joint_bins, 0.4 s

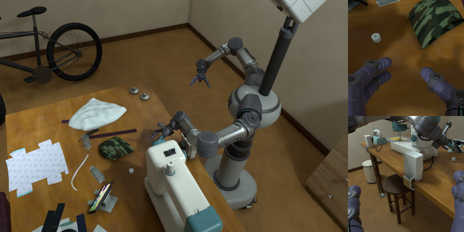R joints 117 53 40 104 23 -62 -34, 299 -87 184, -20 98 -7, 98 20 3, 83, tips 0 -50 96, 8 49 97, -8 49 97. L joints 106 59 61 114 36 80 8, 419 309 110, 64 49 -59, 55 -83 -9, 27, tips 0 20 96, 8 -19 97, -8 -19 97. Torso joints 226. Camera 123 1013 1060, 19 -67 -72, -95 -32 5

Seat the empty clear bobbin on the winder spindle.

128 128 128 128 128 128 128 255 128 128 128 128 128 128 128 128 128 116 111 127 35 173 100 93 88 128 128 128 128 128 128 128 128 128 128
